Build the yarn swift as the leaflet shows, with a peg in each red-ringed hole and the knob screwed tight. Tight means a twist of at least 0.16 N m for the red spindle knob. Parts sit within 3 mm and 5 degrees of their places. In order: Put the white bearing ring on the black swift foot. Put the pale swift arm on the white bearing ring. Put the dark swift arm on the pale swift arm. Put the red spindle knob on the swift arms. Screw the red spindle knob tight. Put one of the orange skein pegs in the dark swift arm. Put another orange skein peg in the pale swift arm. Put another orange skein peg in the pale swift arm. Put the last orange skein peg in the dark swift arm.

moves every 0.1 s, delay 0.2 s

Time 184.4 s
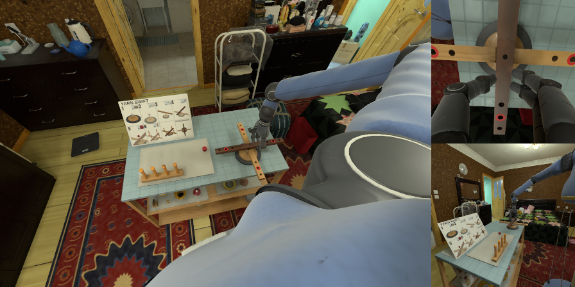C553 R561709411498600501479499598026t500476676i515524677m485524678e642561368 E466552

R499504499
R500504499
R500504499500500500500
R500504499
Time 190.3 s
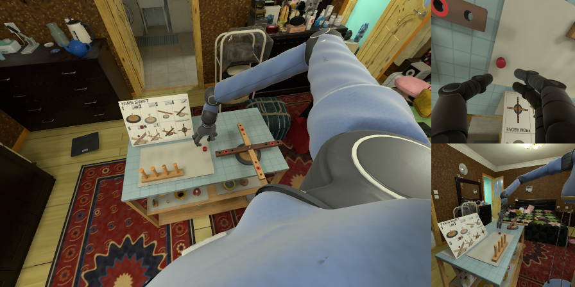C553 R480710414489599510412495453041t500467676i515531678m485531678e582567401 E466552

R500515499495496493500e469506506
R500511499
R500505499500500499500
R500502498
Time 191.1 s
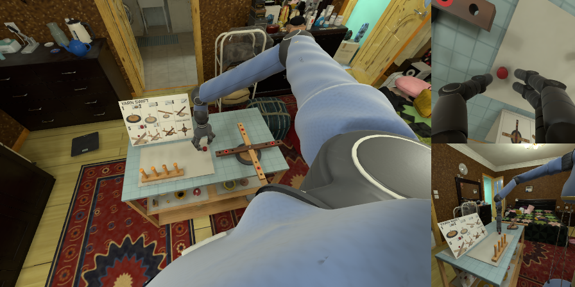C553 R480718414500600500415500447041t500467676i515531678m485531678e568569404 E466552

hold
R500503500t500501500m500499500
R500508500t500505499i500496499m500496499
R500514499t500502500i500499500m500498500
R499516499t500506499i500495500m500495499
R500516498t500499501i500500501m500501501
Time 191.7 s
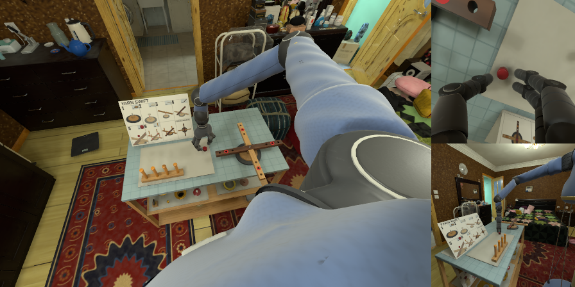C553 R480720415500600500415500447037t500470676i515530677m485529678e567572404 E466552

R500512499500500500500
R500506498t500497501
Rm500501500
R500499499
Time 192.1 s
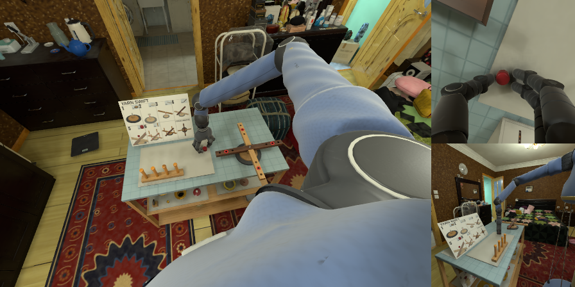C553 R480727414500600500415500447036t500470677i515529678m485529678e566575404 E466552

hold
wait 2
Rt500505500i500495500m500495500
hold
Rt500506500i500495500m500495500
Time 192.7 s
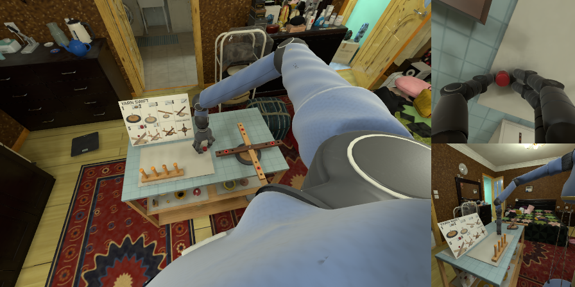C553 R480727414500600500415500447036t500470677i515529678m485529678e566575404 E466552

Rt500505500i500495500m500495500
Rt500505500i500495500m500495500
Rt500505500i500495500m500495500
Rt500501500i500499500m500495500
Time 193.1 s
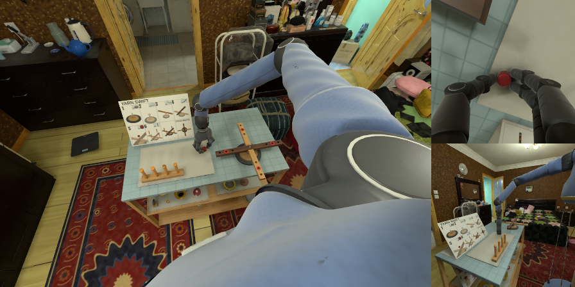C553 R480727414500600500415500447023t500477677i515523678m485523678e566575404 E466552

Rt500503499i500498499m500498499
Rt500507497i500494498m500495498
Rt500512495i500491497m500493497
Rt500509497i500493498m500494498
hold
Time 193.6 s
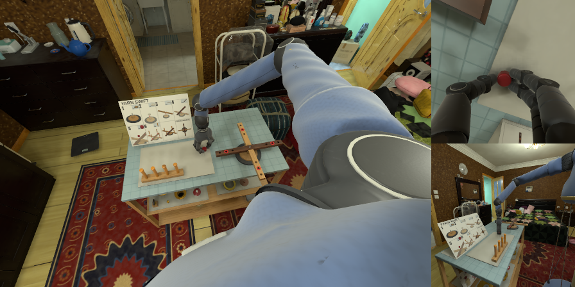C553 R480727415500600500415500447021t500478677i515521678m485521678e566575404 E466552

Rm500494498
hold
hold
R500486499
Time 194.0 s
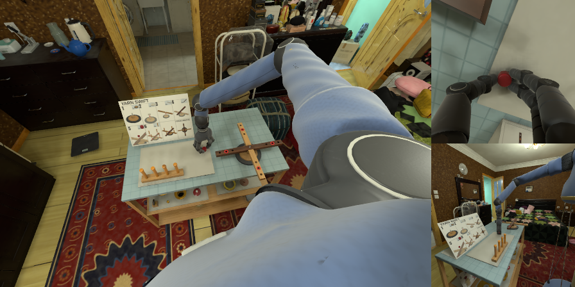C553 R480727414500600500415500447020t500479676i515521678m485521678e566575404 E466552

R500472499500499500500e507485501
R504456498500492500500t500509497i500493498e514474501
R511447497500484500500e521467500
R525447495500475500500t500510496i500492497m500493497e532464497
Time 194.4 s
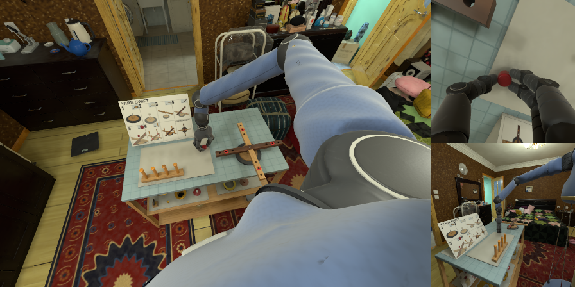C553 R481715414500600500420500441020t500479676i515521678m485521678e569570404 E466552

R539454493499469500500t500511496i500491497m500492497
R548468492499466499500t500512496i500490497m500491497
R551479492499466499500
R552489492499466499500e544488484
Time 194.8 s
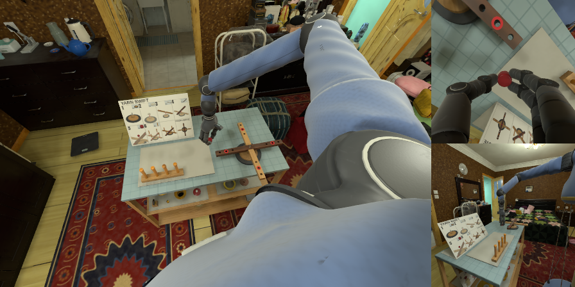C553 R494699413499600500447500415019t500479676i515521678m485520678e586555401 E466552

R551493492499466500500e550497479
R552496491500465500500e552506475
R554499491500466500500
R556500491500467500500
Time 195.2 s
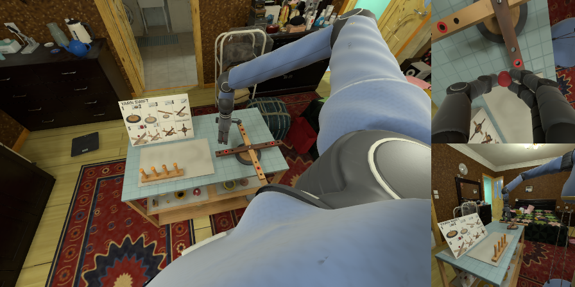C553 R516697410500600500494500400019t500479676i515521678m485520678e608554393 E466552

R558502491500468500500
R552504491500474500500e545507468
R545508492500481499500e535510473
R527512494500489499500e517508486
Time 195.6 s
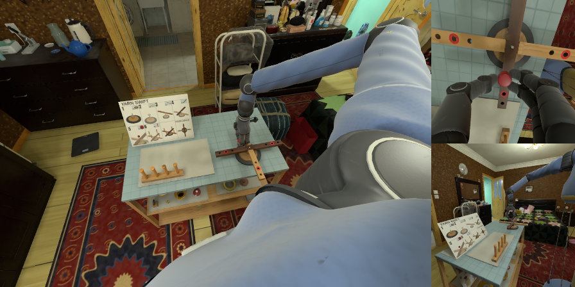C553 R538698407499600500537500407019t500479676i515521678m485520678e628556380 E466552

R510513498
R501509499
R500505499500500500500
hold
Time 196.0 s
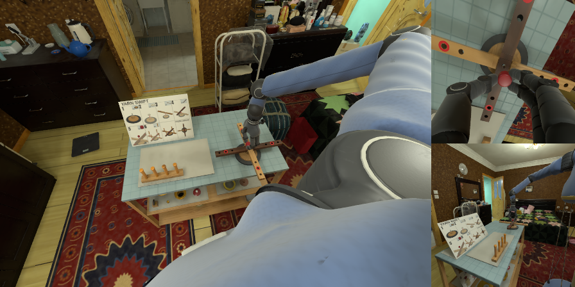C553 R546704406500600500546500411019t500479676i515521678m485520678e631558377 E466552

R500499498
hold
hold
R499499499
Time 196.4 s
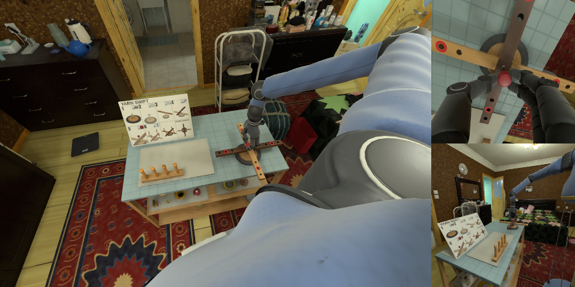C553 R546704406500600500546500411019t500479676i515521678m485520678e632558377 E466552

hold
hold
hold
R503498501
R507499503
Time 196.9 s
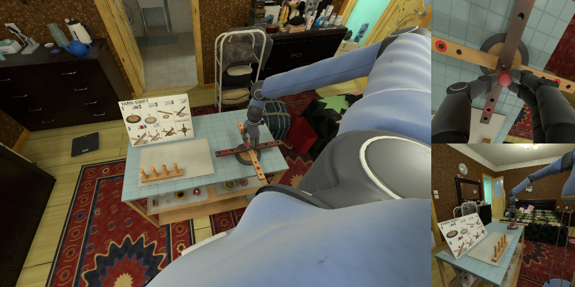C553 R546705406500600500546500411019t500479676i515521678m485520678e632558377 E466552

R508500505499499499500
R507501504
R504502503
R503503501
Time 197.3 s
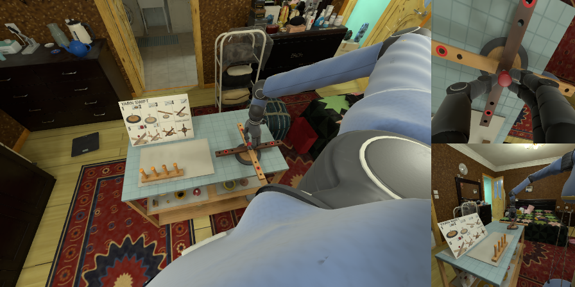C553 R548705408500600499547499412019t500479676i515521678m485520678e632558376 E466552

R501501500
hold
hold
hold
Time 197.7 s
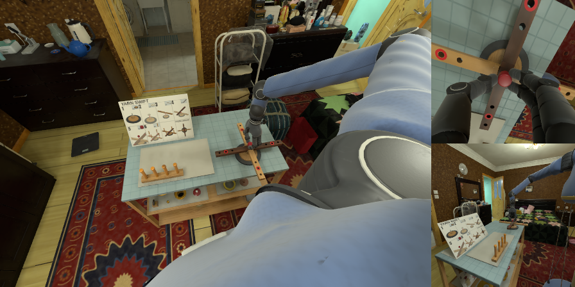C553 R549706409501600499547499412019t500479676i515521678m485520678e632558376 E466552

R500500498500501500500
R500502498499501500500
R500503498499501500500
R499502499
R499502499
R500502499
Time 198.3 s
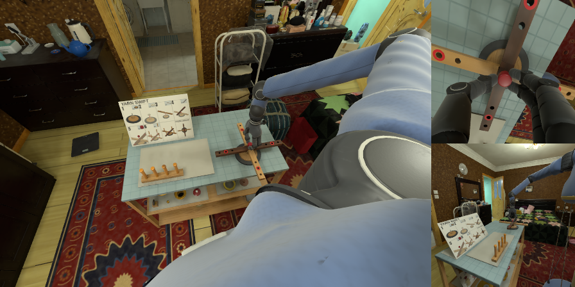C553 R549708409501600498546498411019t500479676i515521678m485520678e631559377 E466552

R500502498
R500502499
R500498499
hold
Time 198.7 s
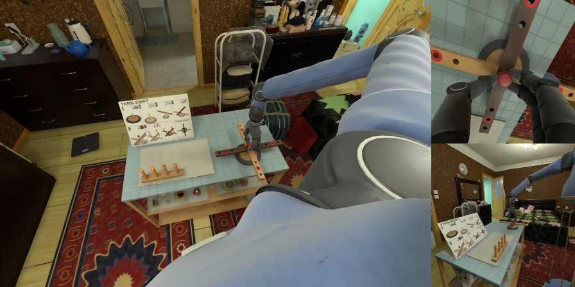C553 R549709409501600498546498411019t500479676i515521678m485521678e631559377 E466552

hold
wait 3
Rt500513495i500489496m500490496
Re502505498
Re504509496
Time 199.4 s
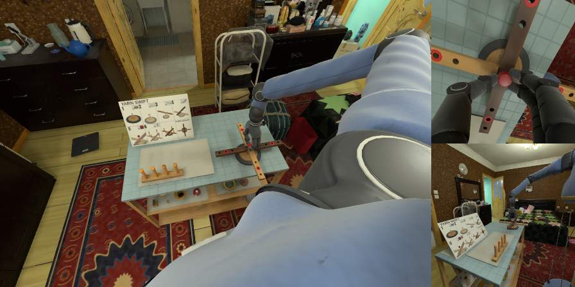C553 R549709409500600498546498411019t500479676i515521678m485521678e631559377 E466552

Re504509496
Re504509496
hold
Re502508497
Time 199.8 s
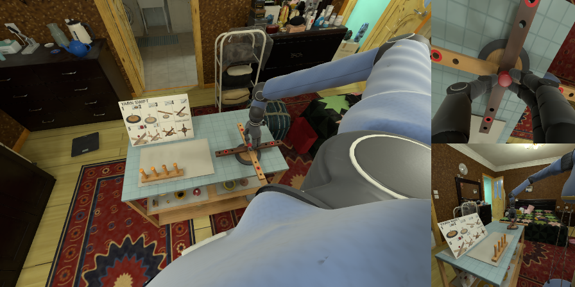C553 R549709409500600498546498411019t500480676i515521678m485521678e633562376 E466552

hold
Re503510496
hold
Re502508497
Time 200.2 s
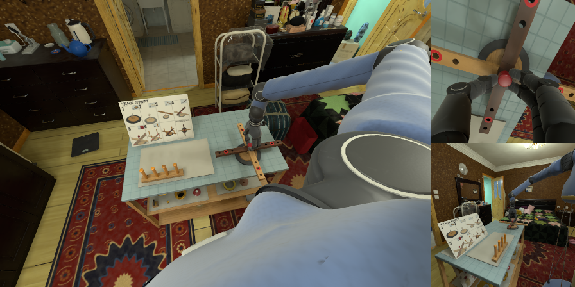C553 R549709409501600498546498411019t500480676i515521678m485521678e634566374 E466552

Re503509496
hold
Re502507497
R500497499
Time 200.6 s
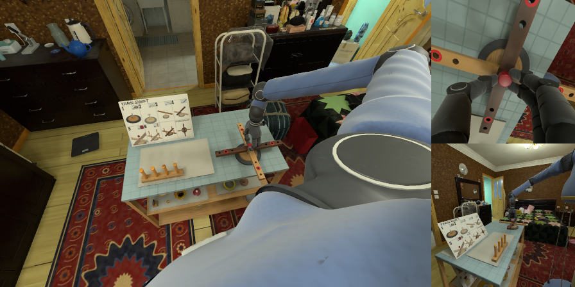C553 R549709409500600498546498411019t500480676i515521678m485521678e635568373 E466552

Re503508496
hold
Re503507496
Re501508497
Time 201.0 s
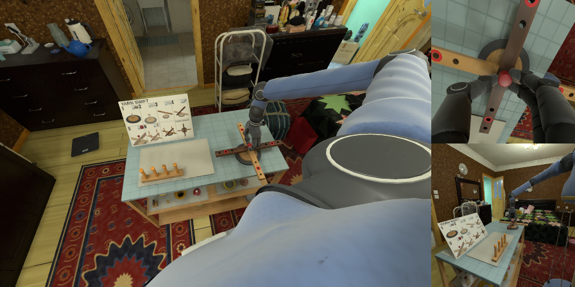C553 R549709409500600498546498411019t500479676i515521678m485521678e636571371 E466552

Re502509496
hold
Re501508497
hold
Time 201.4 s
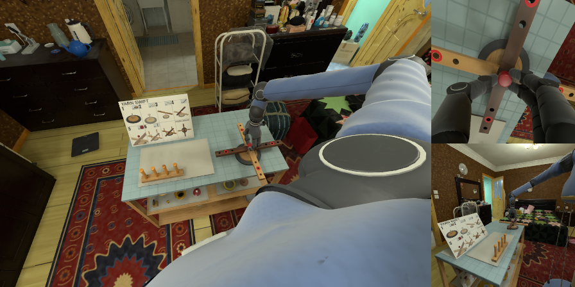C553 R549709409500600498546498411019t500480676i515521678m485521678e637574370 E466552

Re502509496
hold
Re502509496
hold
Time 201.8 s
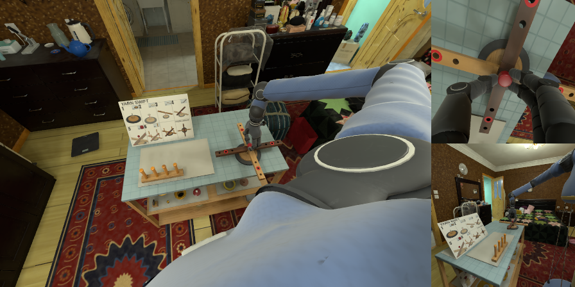C553 R549709408500600498546498411019t500479676i515521678m485521678e638577369 E466552

R501497499500507500500
R501497500500518499500
R501497500501531499500
R501497499501541499500
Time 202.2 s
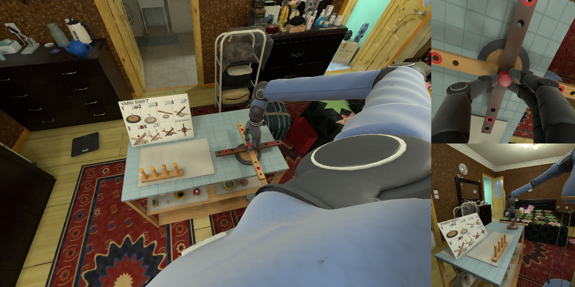C553 R549709409500600498536498407019t500480676i515521678m485521678e638578368 E466552

R502497499501548499500
R502497499500550498500
R502497499500550498500
R502497498501549499500
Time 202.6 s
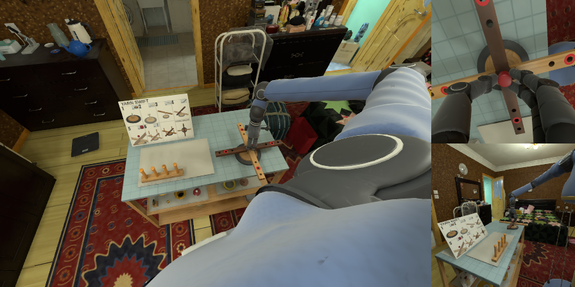C553 R550709409500600498473498404019t500480676i515521678m485521678e639579367 E466552

R502497498501550499500
R501497497500550499500
R501497497500549498500
R500497497501549498500
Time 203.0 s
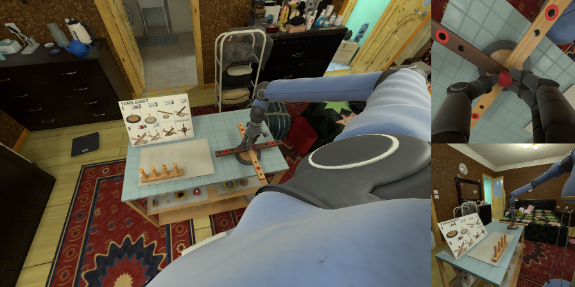C553 R551709408500600498417499445019t500480676i515521678m485521678e639579366 E466552

R500497497501550498500
R500497497501550499500
R500497497501550499500
R499497497500550499500e499499501
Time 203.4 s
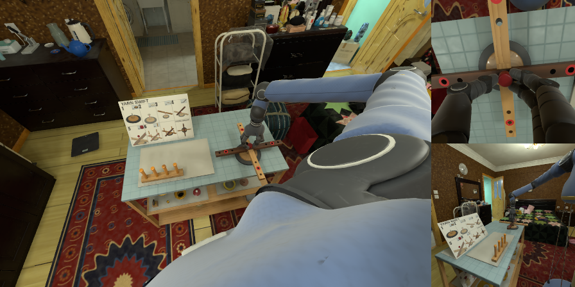C553 R551709408501600498401501512019t500480676i515521678m485521678e640580366 E466552

R499497498500549499500
R499497498501550498500
R498497498501550498500
R498497498501550499500
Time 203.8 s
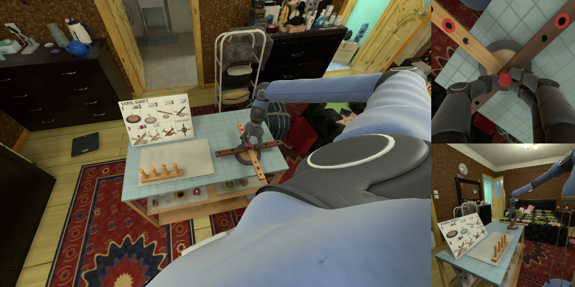C553 R550709407500600498433502574019t500480676i515521678m485521677e640580366 E466552

R498497499501550499500
R498497499500549499500
R498497499500547499500
R499497499500532499500
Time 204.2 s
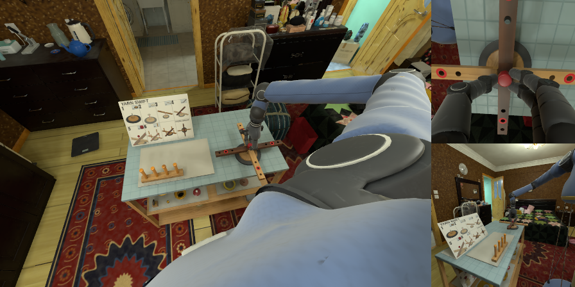C553 R550709407500600498498502600019t500479676i515521678m485520677e640582365 E466552

R499497499501515499500
R500497499501505499500
R500497499500503500500
R500497499500503500500
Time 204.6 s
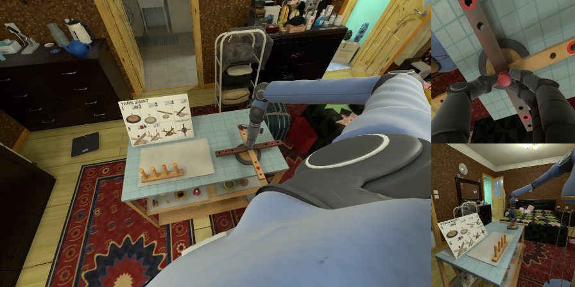C553 R549709407501600498528501596019t500479676i515521678m485520677e639582365 E466552

R500497499500503500500
R500497499500503500500
R499497499500503500500
R499497499500503500500
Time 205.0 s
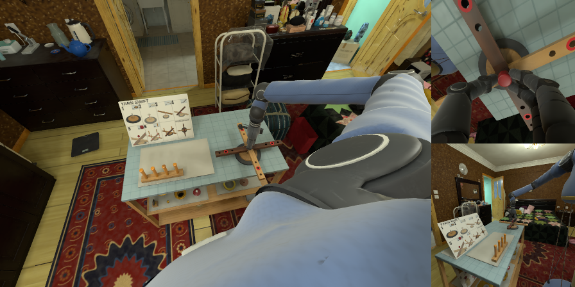C553 R549709407500600498532502595019t500479676i515521678m485520677e640582365 E466552

R500497499500503500500
R500497499500503500500
R500497499500503499500
R498497499
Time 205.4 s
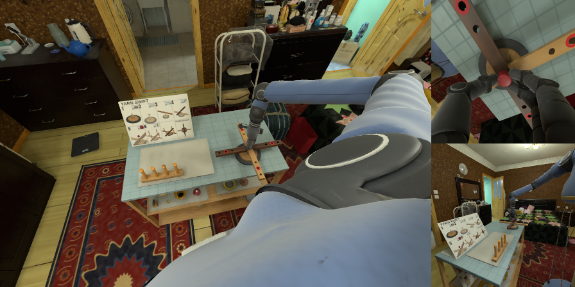C553 R549709407500600498536502593019t500479676i515521678m485520677e639582365 E466552

R493497500501502500500e498516496
R489496501e498529491
R488496501501502501500e497537488
R491497501500502501500e498537486
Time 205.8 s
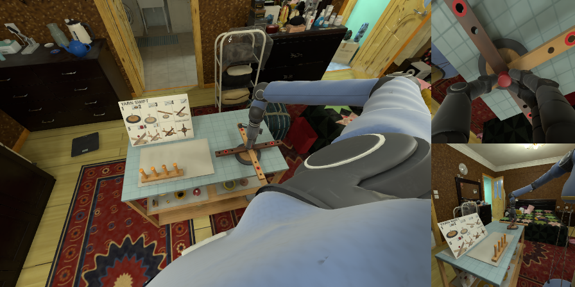C553 R548709407501600498539502592019t500479676i515520678m485521678e639588364 E466552

R498497499500503500500e500535483
R504497498500504500500e502535479
R507497498e503525483
R506498498500502499500
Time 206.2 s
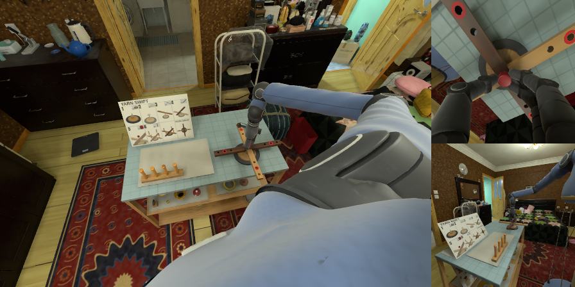C553 R548709407500600498543502590019t500479676i515521678m485520677e639602357 E466552

hold
hold
R501498499500500500500 B500500500
hold
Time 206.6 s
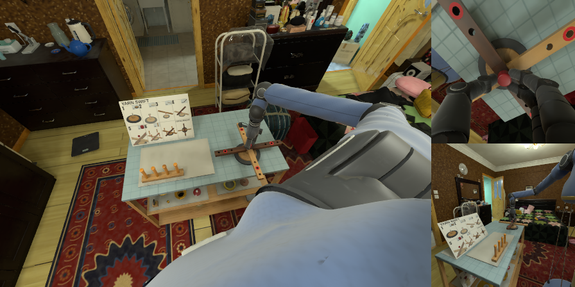C553 R549709407500600498545502589019t500479677i515520678m485519677e640605355 E466552

R501498498m500492498
hold
hold
R500498499
hold
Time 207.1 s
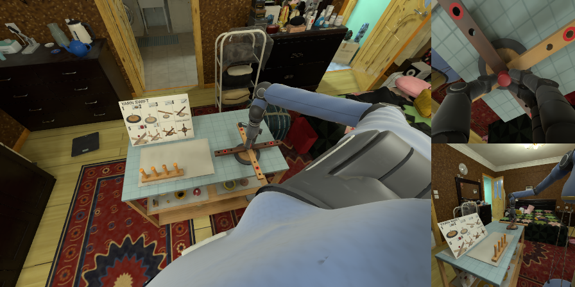C553 R548709407500600498545502590019t500479677i515520678m485519677e639605355 E466552

hold
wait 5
R502498498t500511496i500493498m500494498
R504497498500498500500t500504499i500498500m500498500
R504497497500488500500t500499500i500501500m500501500e504481506
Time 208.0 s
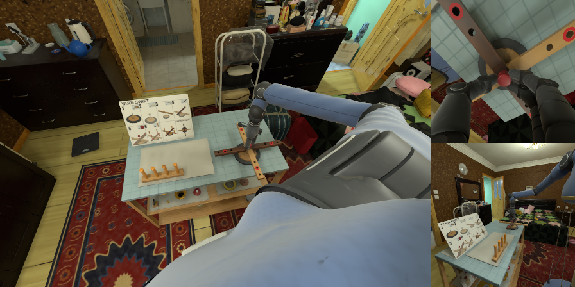C553 R548709407500600498545502589018t500479677i515520678m485519677e639605355 E466552

R504498497500476500500t500498500i500502500m500502500e504470512
R504498498500464500500t500497500i500503500m500504500e503475510
R503498498499455501500t500496499i500503499m500505500e502487505
R501498498499451501500t500492499i500507499m500508500
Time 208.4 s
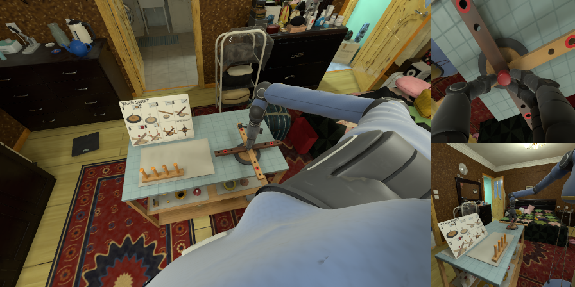C553 R550709407501600498523502597023t500476677i515523678m485520678e640597358 E466552

R500498498499451502500t500494500i500506499
R499499498499451502500i500505499
R500498499500451501500i500501500
R500498500500451501500m500501500
